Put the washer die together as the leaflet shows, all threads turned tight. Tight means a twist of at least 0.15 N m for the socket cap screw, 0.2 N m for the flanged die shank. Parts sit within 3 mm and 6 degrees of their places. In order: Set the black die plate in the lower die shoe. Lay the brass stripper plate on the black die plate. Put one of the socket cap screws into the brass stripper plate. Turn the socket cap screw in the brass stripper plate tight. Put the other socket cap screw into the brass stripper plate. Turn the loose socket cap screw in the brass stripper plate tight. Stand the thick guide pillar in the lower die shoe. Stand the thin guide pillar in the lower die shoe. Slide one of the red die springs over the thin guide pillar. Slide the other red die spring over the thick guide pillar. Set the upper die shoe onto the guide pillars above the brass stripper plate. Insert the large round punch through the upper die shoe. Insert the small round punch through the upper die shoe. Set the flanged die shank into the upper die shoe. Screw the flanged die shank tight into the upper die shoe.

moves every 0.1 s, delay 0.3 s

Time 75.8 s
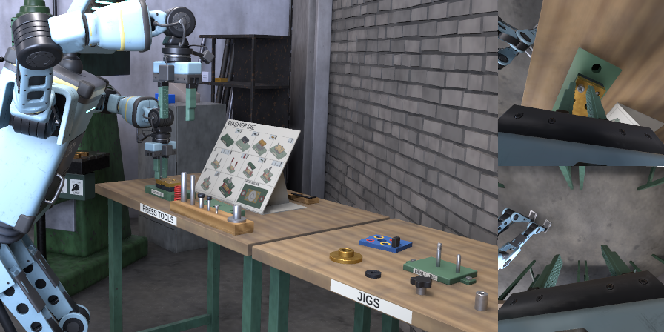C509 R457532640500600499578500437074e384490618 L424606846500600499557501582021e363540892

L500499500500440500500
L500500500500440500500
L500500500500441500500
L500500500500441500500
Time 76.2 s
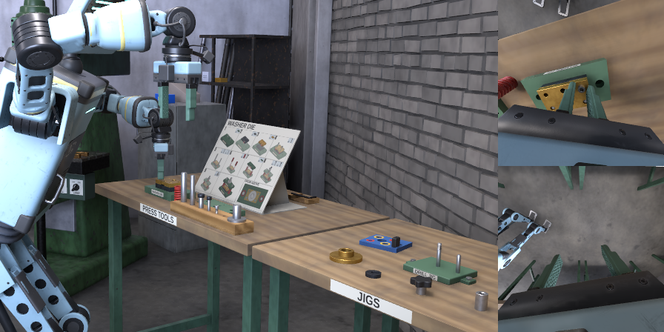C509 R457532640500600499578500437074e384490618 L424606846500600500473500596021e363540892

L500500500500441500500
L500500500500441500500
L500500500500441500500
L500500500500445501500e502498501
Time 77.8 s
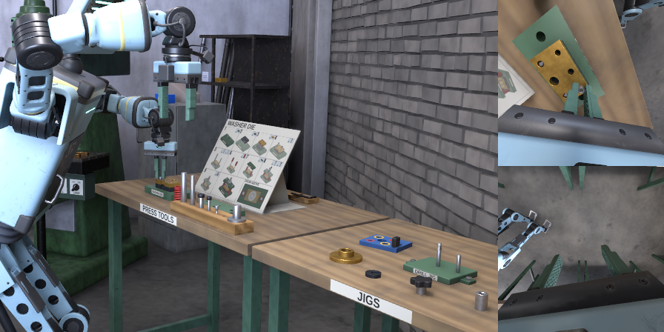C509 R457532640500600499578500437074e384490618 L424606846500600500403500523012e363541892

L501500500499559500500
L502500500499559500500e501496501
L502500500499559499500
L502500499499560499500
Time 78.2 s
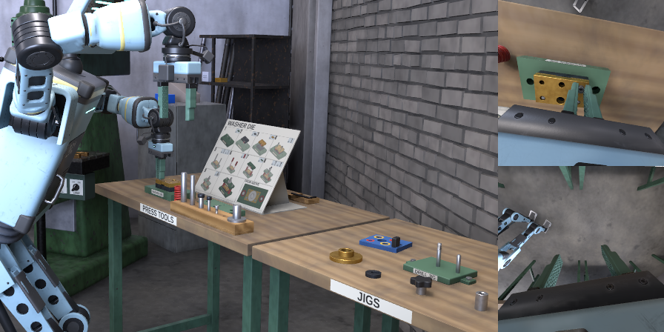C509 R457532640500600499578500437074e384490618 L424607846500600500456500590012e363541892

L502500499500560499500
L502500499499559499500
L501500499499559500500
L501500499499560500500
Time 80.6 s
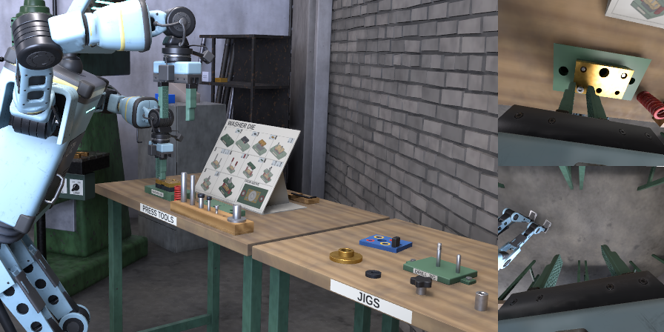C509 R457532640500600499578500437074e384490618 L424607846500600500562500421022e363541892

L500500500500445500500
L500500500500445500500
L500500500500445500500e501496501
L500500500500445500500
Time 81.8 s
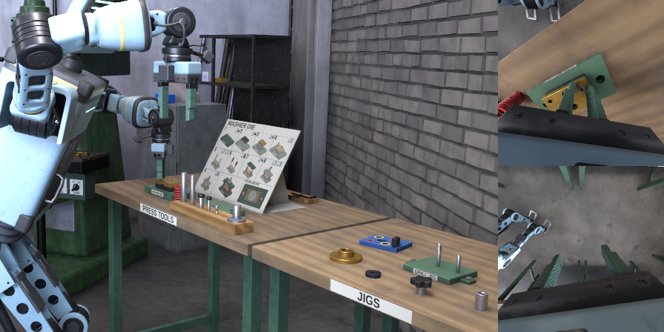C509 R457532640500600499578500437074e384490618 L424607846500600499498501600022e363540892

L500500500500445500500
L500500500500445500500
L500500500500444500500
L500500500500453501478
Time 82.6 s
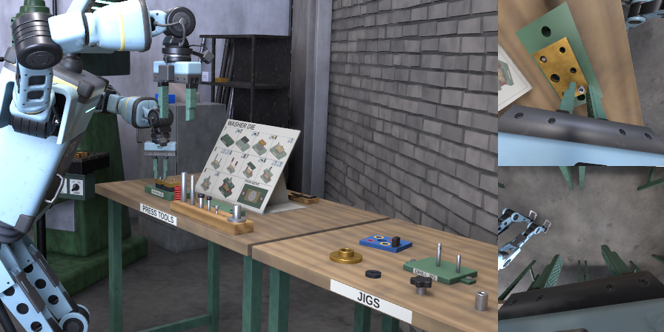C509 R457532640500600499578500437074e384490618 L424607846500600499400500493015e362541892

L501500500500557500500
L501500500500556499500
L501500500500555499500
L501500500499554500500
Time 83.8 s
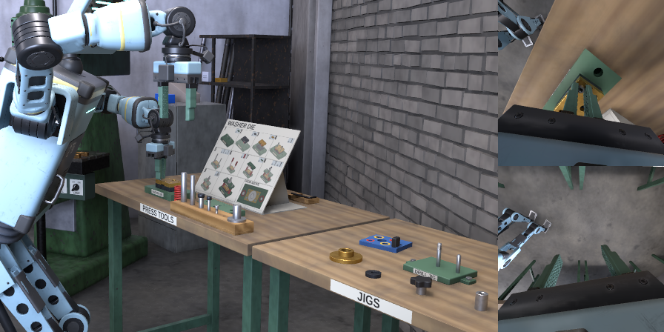C509 R457532640500600499578500437074e384490618 L424607846500600500558500581012e363541892

L501499499500555500500
L501499499499555500500
L501499499499555500500
L501499499499555500500
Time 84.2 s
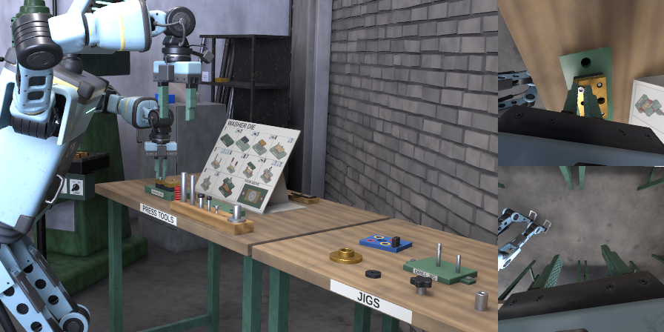C509 R457532640500600499578500437074e384490618 L424607846500600500599500513012e363541892

L500499499500555500500
L500499499500551499500
L500499499499532500500
L501499499499512500500
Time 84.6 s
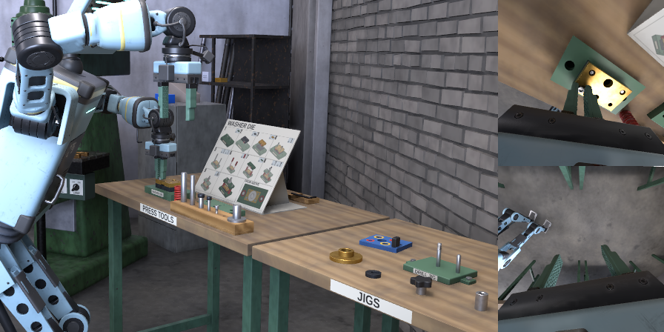C509 R457532640500600499578500437074e384490618 L424607846500600500577500436012e363541892

L501499499500502500500
hold
L501499500500502500500
L501499500500513500500
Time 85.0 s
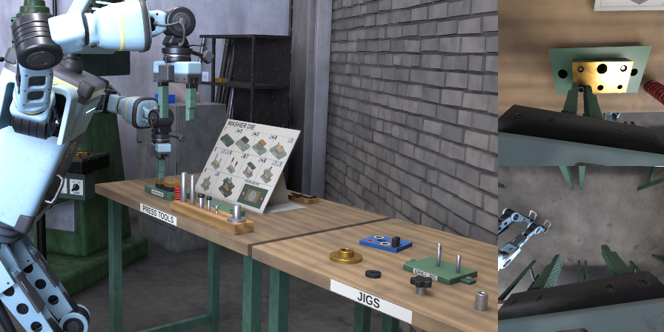C509 R457532640500600499578500437074e384490618 L424607846500600499537499407012e363541892

L501499499500525499500
L500499499500531499500
L500499499500530500500
L500500499500518500500
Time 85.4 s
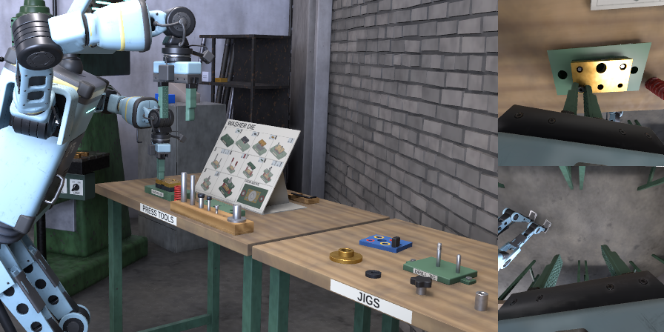C509 R457532640500600499578500437074e384490618 L424607846500600500529500404012e363541892

L500500499500507500500
hold
hold
L500500499499500500511
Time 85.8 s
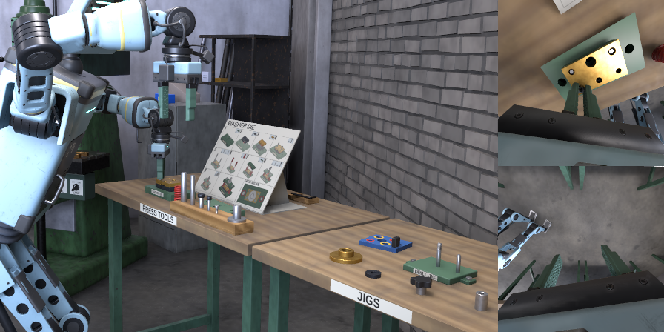C509 R457532640500600499578500437074e384490618 L424607846501600500492500400011e363541892

hold
L500500500
hold
hold
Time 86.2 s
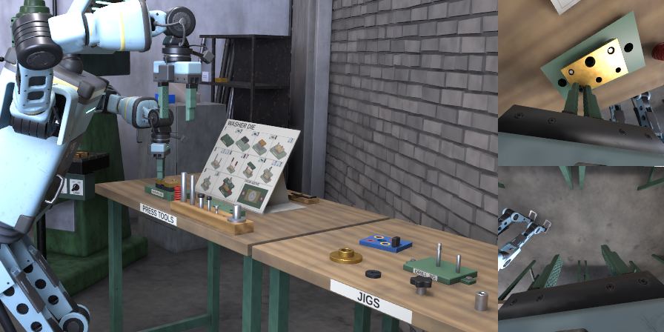C509 R457532640500600499578500437074e384490618 L424607846501600500490500400016e363541892

hold
L500497499
L504488495500496500500
L511481489500490500506
L523484476500479500500
L534492464501469500500
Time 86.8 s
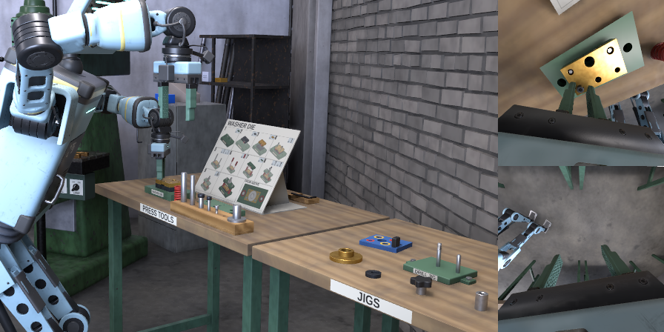C509 R457532640500600499578500437074e384490618 L424606846501600499490499400022e362541892

L540497456501463501500e564510480
L542499454500460500500e563507474
L540498454500460499500
L536499456500462500500
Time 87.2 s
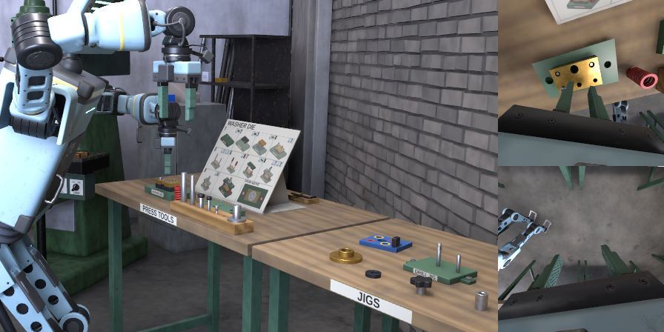C509 R457532640500600499578499437074e384490618 L433600836501600500520500402028e377544889

L533499457500464500500
L530500457500465499500
L527499457500466499500
L524499456500466499500
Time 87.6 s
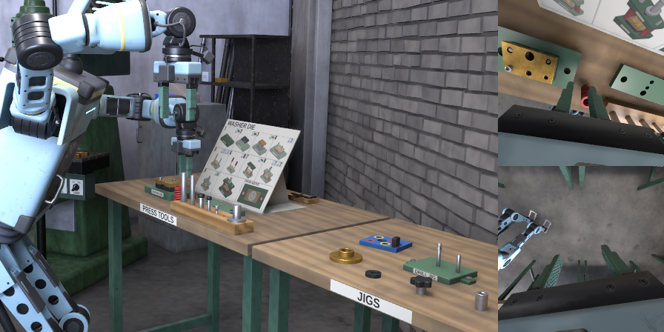C509 R457532640500600499578500437074e384490618 L450599816500600500571500429028e402547877

L522499453500465499500
L520499451500465499500e528500458
L519499448500464499500
L517499445500462499500
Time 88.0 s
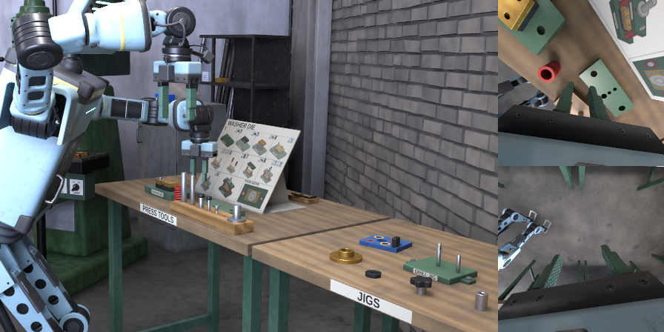C509 R457532640500600499578500437074e384490618 L463599797500600500596500474028e419550860

L515500441500460500500
L515499441500461499500
L514500442500462499500
L512503448500465499500
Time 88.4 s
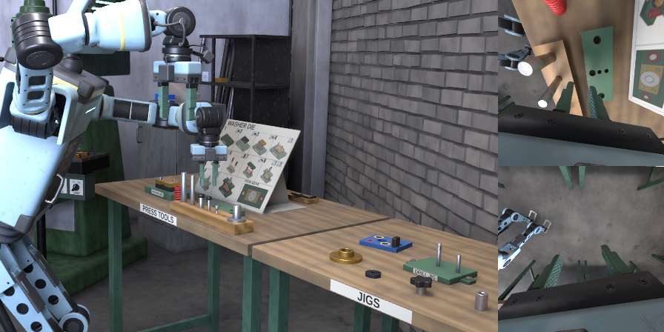C509 R457532640500600499578500437074e384490618 L471599774500600500596500528028e430550840

L508511463500475499500
L505517480500486499500
L503512492499494500500
L501504499
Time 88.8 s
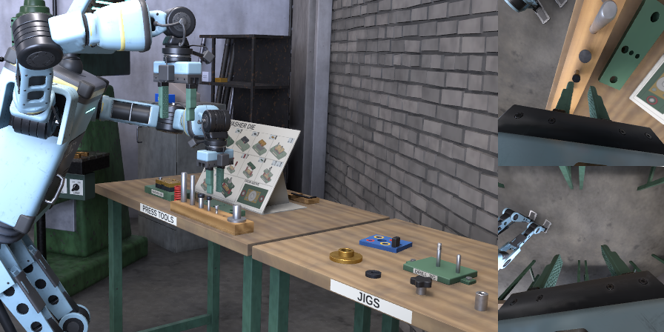C509 R457532640500600499578500437074e384490618 L477599750500600501566500575028e436550815

hold
L500500500500500499500
hold
L500500500
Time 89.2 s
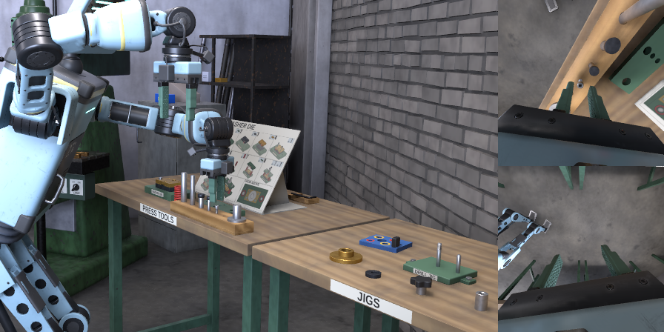C509 R457532640500600499578500437074e384490618 L478603744500600500556500583028e436552809

hold
hold
L501509499
L501517498500500501500
L500513498
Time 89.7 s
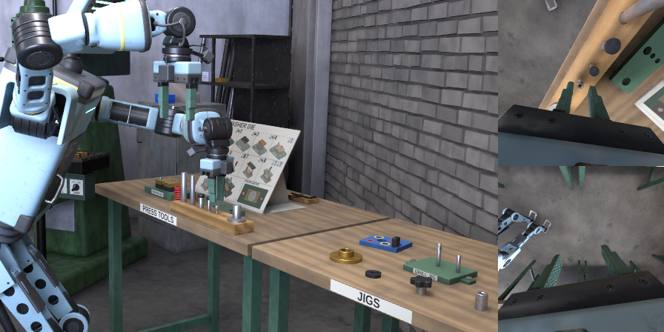C509 R457532640500600499578500437074e384490618 L478603744501600500555500583028e436552809

L500504499500500500472
hold
hold
hold
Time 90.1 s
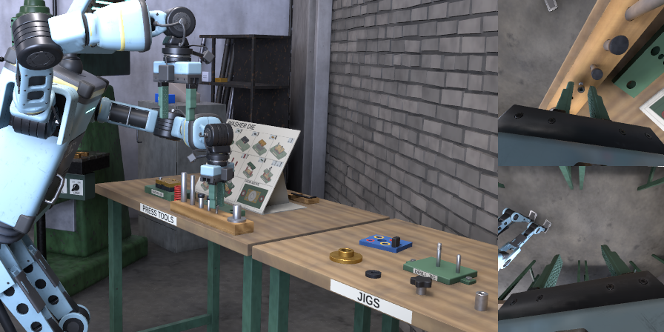C509 R457532640500600499578500437074e384490618 L478608744499600500555500583028e436555808

L501497500
L501485500
L500470500
L499456504500497500500
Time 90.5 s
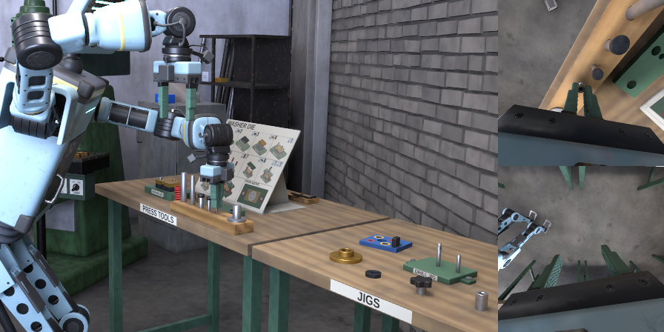C509 R457532640500600499578500437074e384490618 L478608743500600500556500583012e436555808

L499450510500493500500
L497459525500482500500
L494475540500471501500e498486540
L492490554500462501500e494491553
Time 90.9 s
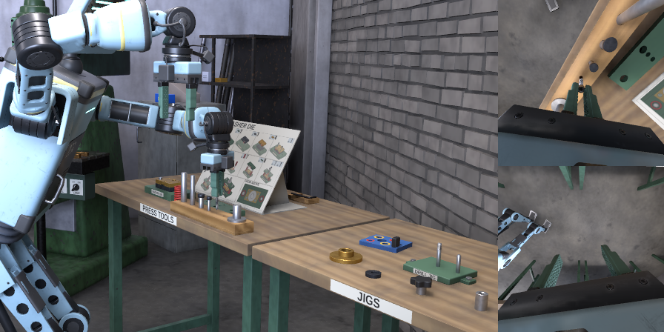C509 R457532640500600499578500437074e384490618 L478596744500600500554500584012e437549809

L490499560501458500500e489498556
L488504559501457500500
L487504555500459501500
L484505552500460501500
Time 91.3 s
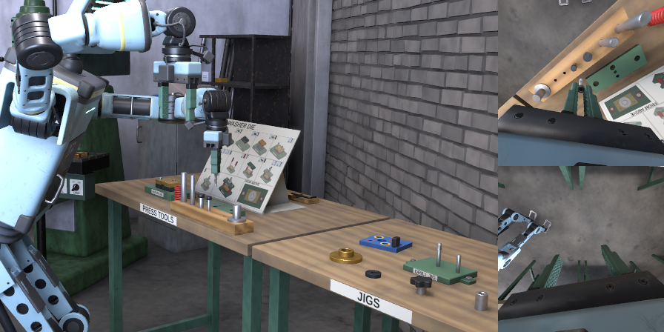C509 R457532640500600499578500437074e384490618 L476584760500600500517500598012e436542825

L481504549501461500500
L478503547501461500500
L476503545500461500500
L472503544500461501500
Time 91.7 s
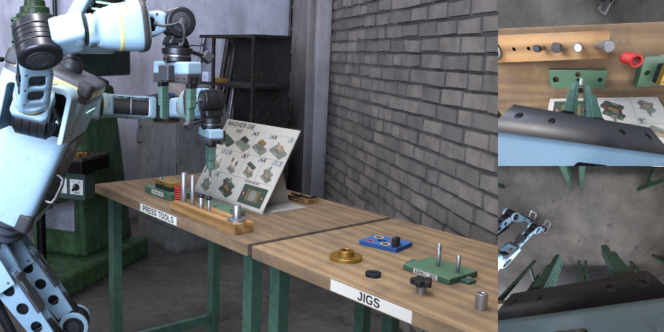C509 R457532640500600499578500437074e384490618 L470586784500600500457500590012e428545848

L467503545501459501500
L463504545501458500500e456497540
L459504545500456500500
L459504543500457500500
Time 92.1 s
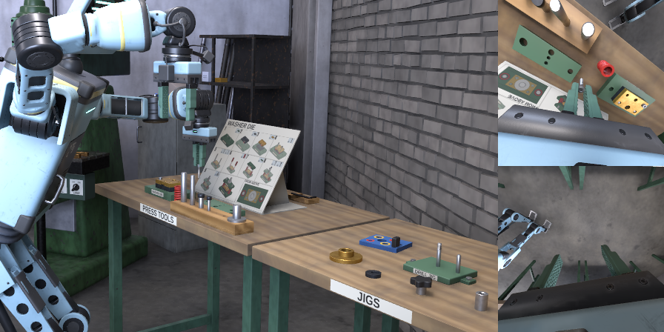C509 R457532640500600499578500437074e384490618 L460587804500600500414500551012e415547866

L464507538500462501500
L474513527500473501500
L485518515500485500500
L494513506501494500500
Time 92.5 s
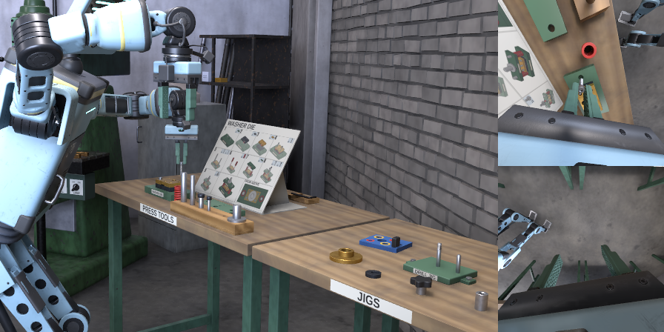C509 R457532640500600499578500437074e384490618 L443589824501600500401501489012e393545882

hold
hold
L500500500500500500500
hold
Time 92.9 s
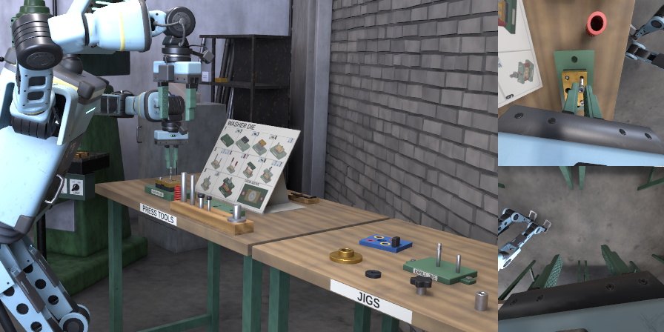C509 R457532640500600499578500437074e384490618 L435595832500600500407500462012e382545887

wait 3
L500502500
L500503500
L500504499
L500504499
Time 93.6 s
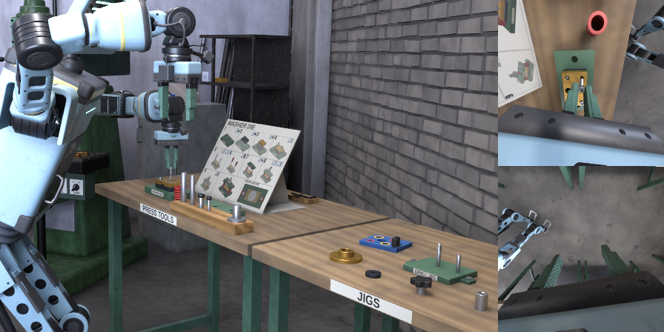C509 R457532640500600499578500437074e384490618 L435595832500600500407500462012e382545887

L500505500
L500505500
L500505500
L500505500
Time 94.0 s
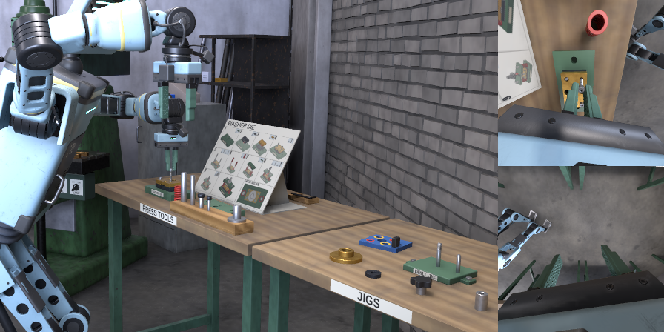C509 R457532640500600499578500437074e384490618 L435597832500600500407500462012e382546887

L500506500
L500506500
L500506500
L500505500
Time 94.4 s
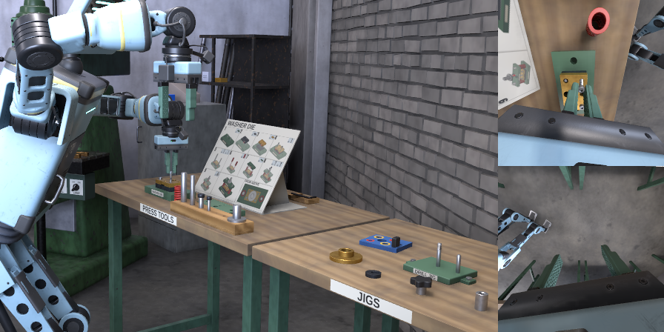C509 R457532640500600499578500437074e384490618 L435599832500600500407500462012e382547887

L500505500
L500506500
L499506500
L500506500
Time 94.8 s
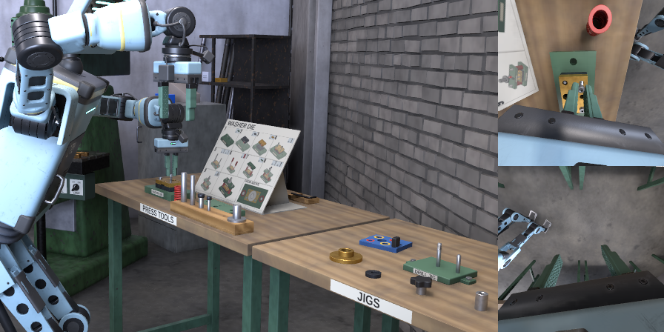C509 R457532640500600499578500437074e384490618 L435601832500600500407500462012e381547887

L500505500
L500505500
L500506500
L500505500
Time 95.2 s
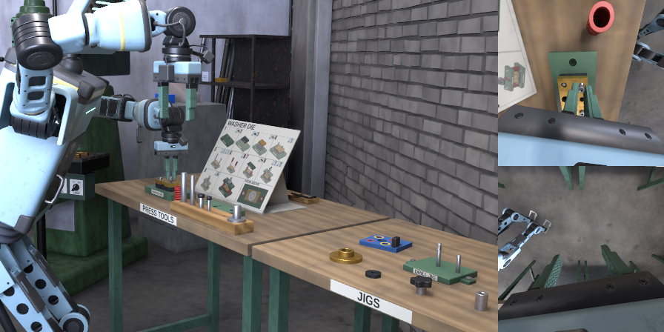C509 R457532640500600499578500437074e384490618 L435604832500600501407500462012e381548887

hold
hold
L500502500499524500500
L500502500499549500500e500496500
L501502500500559501500
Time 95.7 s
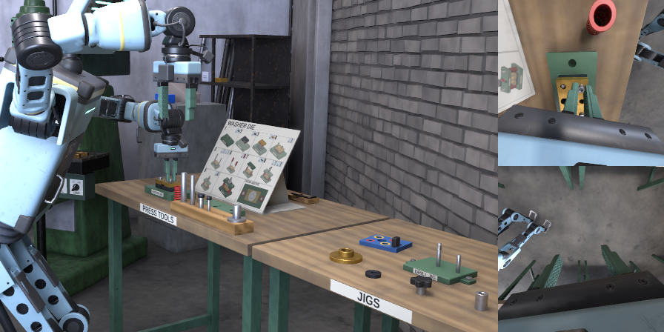C509 R457532640500600499578500437074e384490618 L435606832500600501407500462012e381549887

L501502500500560501500
L501502500499560500500
L501501500499561500500
L501501500499559500500e500498500
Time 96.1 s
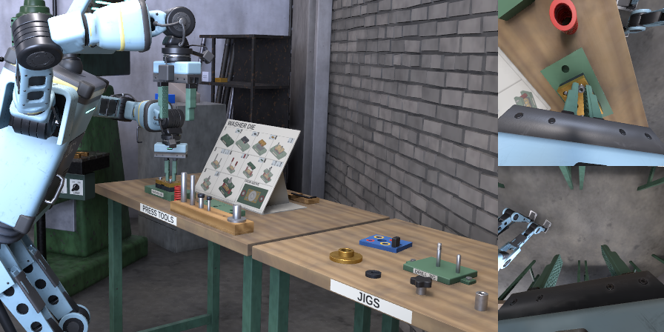C509 R457532640500600499578500437074e384490618 L435606832500600500402500518012e381548887

L501501500499560500500
L501501500499560500500
L501501500500559500500
L501501500500559500500e501498500
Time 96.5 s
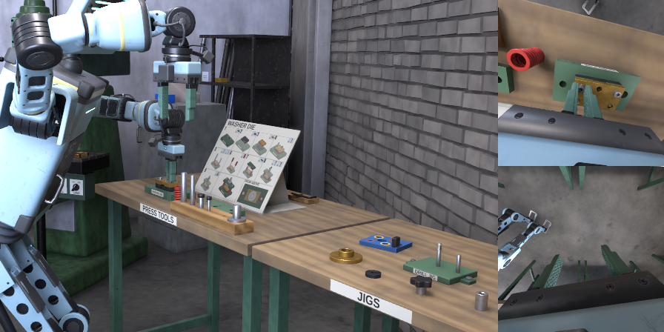C509 R457532640500600499578500437074e384490618 L435606832500600500452500588012e381548887

L501501500499560500500
L500501500499560500500
L500501500499560500500
L500501500499560500500e500497500
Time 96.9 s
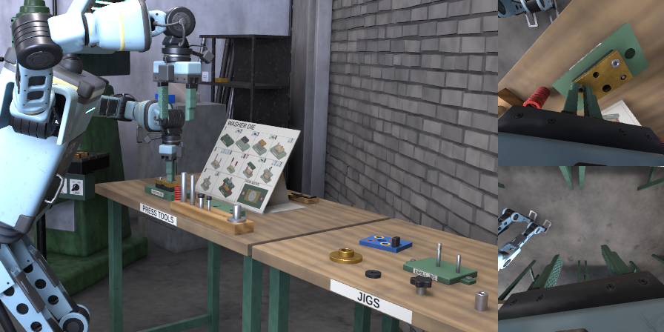C509 R457532640500600499578500437074e384490618 L435606832500600500538500593012e382547887

L501501500499560501500
L500501500500560501500
L500501500500559500500
L500501500499560500500e500497500
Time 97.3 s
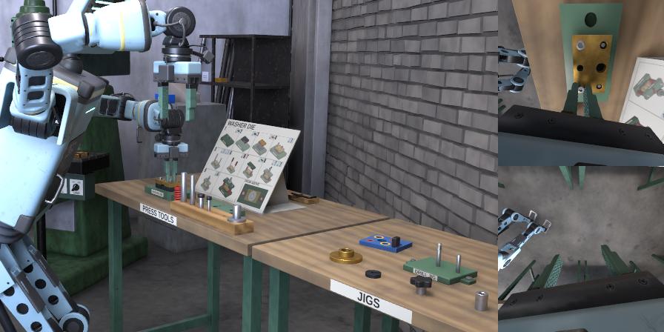C509 R457532640500600499578500437074e384490618 L435606832500600500596500529012e381547887

L500501500499559500500
L500501500500559500500
L500501500500559500500
L500501500499559501500
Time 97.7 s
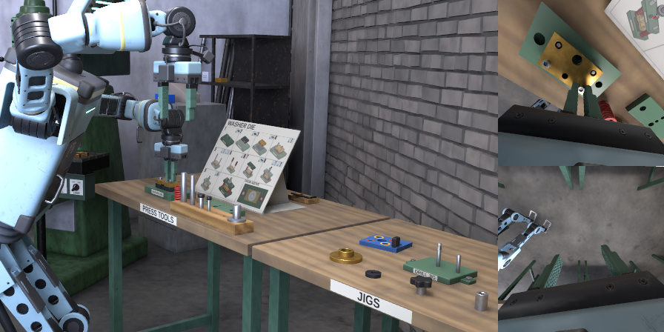C509 R457532640500600499578500437074e384490618 L435606832500600500582500443012e381546887

L500501500500559501500e501498500
L500501500500559500500
L500501500499551500510
L500500500500511500500
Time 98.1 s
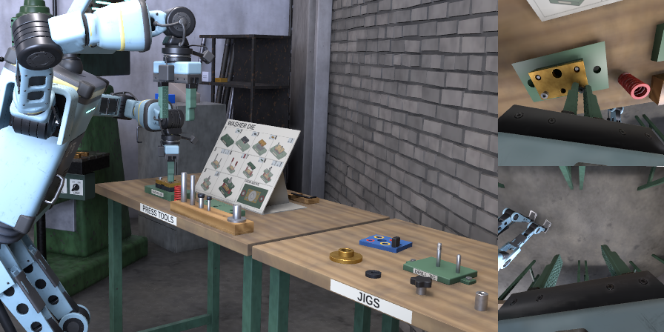C509 R457532640500600499578500437074e384490618 L435606832500600500508500400012e381546887

L500500500500466500500
L500500500500445500500e500500500
L501500500500441500500
L501500500501440500500
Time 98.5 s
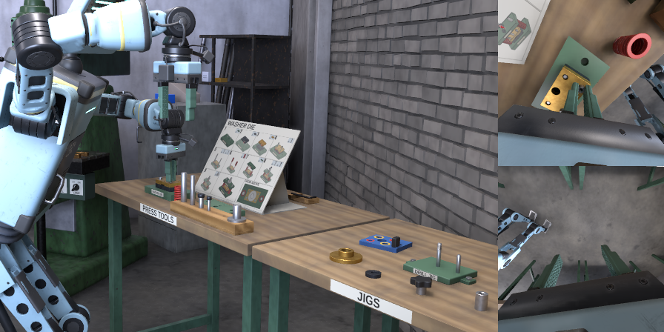C509 R457532640500600499578500437074e384490618 L435606832500600500452500413012e381546887

L500500500501440500500e501499500
L500500500500441500500
L500500500500441499500
L500500500500440500500
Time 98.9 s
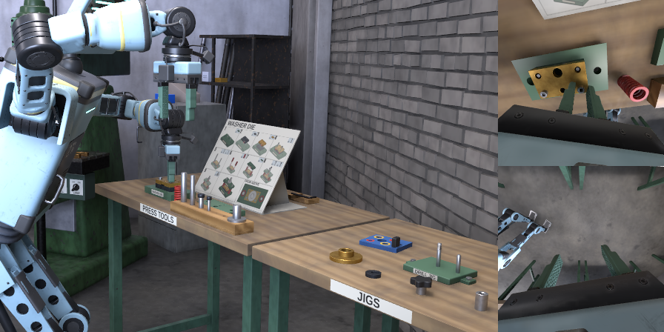C509 R457532640500600499578500437074e384490618 L435606832500600500534500406022e382546887

L500500500500441500500
L500500500501442500500e501499500
L500500499501440500500
L500500499500441499500
